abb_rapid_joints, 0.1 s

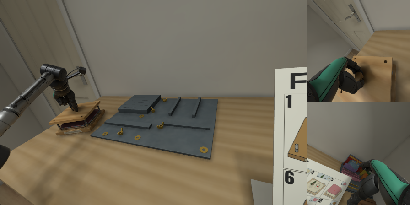R joints 135 84 -55 118 -94 91 -147, 449 -341 338, 43 0 -91, 91 0 43, 96, tips 15 -12 123, 21 106 124, 4 106 125, -13 107 122, -28 104 102. L joints 142 90 -102 64 52 -83 48, 434 782 91, 2 1 -100, -21 -98 -2, 13, tips 15 -32 124, 24 -60 125, 6 -59 125, -10 -43 56, -22 -41 51. Torso joints 112. Base. Head 39 11. Camera 218 59 330, 66 62 -42, 60 -78 -20
T_ROB_R: MoveAbsJ [135.2,83.8,-55.3,117.9,-93.6,91.5,-147.0], vmax, fine, tool0;
T_ROB_R: g_MoveTo 96.0;
T_ROB_R: Set_thumb [15.0,-12.1,123.1];
T_ROB_R: Set_index [21.1,105.7,124.2];
T_ROB_R: Set_middle [4.0,106.3,125.3];
T_ROB_R: Set_ring [-12.5,106.7,121.6];
T_ROB_R: Set_little [-28.1,104.4,102.2];
T_ROB_L: MoveAbsJ [141.5,89.6,-102.2,64.2,52.5,-83.0,48.0], vmax, fine, tool0;
T_ROB_L: g_MoveTo 13.0;
T_ROB_L: Set_thumb [15.1,-31.6,123.8];
T_ROB_L: Set_index [23.7,-60.5,125.2];
T_ROB_L: Set_middle [6.1,-58.7,124.6];
T_ROB_L: Set_ring [-9.9,-42.8,55.8];
T_ROB_L: Set_little [-21.6,-41.4,50.7];
Set_torso [111.5];
Set_base [0.0,0.0,0.0];
Set_head [39.0,11.0];

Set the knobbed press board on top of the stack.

T_ROB_R: MoveAbsJ [135.2,83.9,-55.3,117.9,-93.5,91.4,-147.1], vmax, fine, tool0;
T_ROB_R: Set_thumb [14.9,-12.0,123.1];
T_ROB_L: MoveAbsJ [141.3,89.8,-102.1,65.3,52.5,-83.4,48.8], vmax, fine, tool0;
T_ROB_L: g_MoveTo 0.3;
T_ROB_L: Set_thumb [16.0,-38.1,122.1];
T_ROB_L: Set_index [23.6,-56.9,124.2];
T_ROB_L: Set_middle [5.9,-55.9,123.7];
T_ROB_L: Set_ring [-10.0,-43.1,55.6];
T_ROB_L: Set_little [-20.9,-40.6,51.2];
Set_base [0.1,0.1,0.0];
Set_head [38.9,11.1];
